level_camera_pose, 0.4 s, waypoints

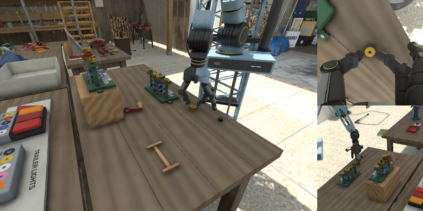R 161 390 676, 0 100 0, 97 0 -25, 29, tips 0 -28 175, 30 95 176, 0 24 178, -30 95 176. Base. Camera 436, -1 52 85, 100 2 0
R540598419500600500597500475029t500500500i500500500m500500500r500500500 B500500500

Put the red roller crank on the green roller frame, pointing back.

R540596419500600500597500475040t500495500i500526484m500507500r500525485
